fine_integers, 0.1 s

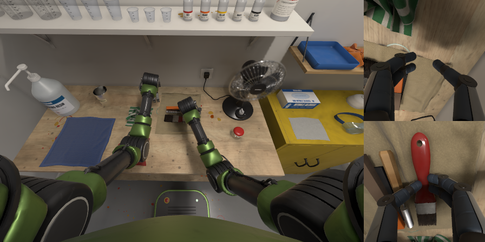R 589 -27 923, 0 1 -100, -100 7 0, 10, tips 0 -13 144, 12 14 146, -12 15 146. L 728 173 972, 6 2 -100, 98 17 6, 30, tips 0 24 146, 12 -23 146, -12 -23 146. Base. Head 0 58. Camera 103 1 1677, 53 0 -85, 0 -100 0
58910,-2687,92348,-21416,22878,27,1022,0,-1320,14382,1152,1360,14573,-1151,1465,14556,72771,17280,97249,19980,23730,807,3022,0,2439,14572,1151,-2293,14646,-1151,-2294,14650,0,0,0,8,10127

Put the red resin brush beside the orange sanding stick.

58493,-2712,92328,-21605,22877,30,913,0,-1320,14382,1151,1360,14573,-1152,1465,14556,72805,17276,97222,19981,23730,804,3010,0,2520,14564,1151,-2325,14676,-1151,-2319,14645,-3,-7,-3,4,10126
